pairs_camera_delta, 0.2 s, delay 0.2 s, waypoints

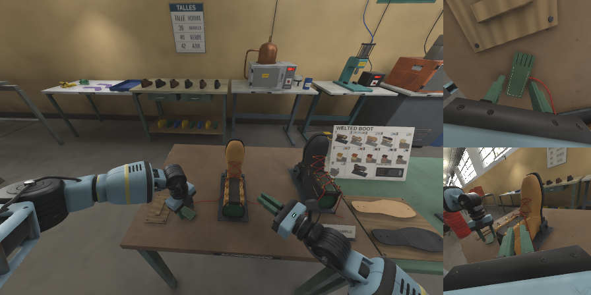R 143 177 513, -66 -38 65, 75 -39 53, 13. L -150 271 631, 6 81 58, 56 -51 65, 51. Base. Camera 614, 0 -80 -60

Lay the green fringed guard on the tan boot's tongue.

R: position x=-1 y=+0 z=+0 rotation rx=+0.2 ry=+0.8 rz=+0.2 | L: position x=+0 y=+3 z=+2 rotation rx=+0.0 ry=-0.3 rz=+0.5 | base forward=+0 left=+1 turn_left=+0.0
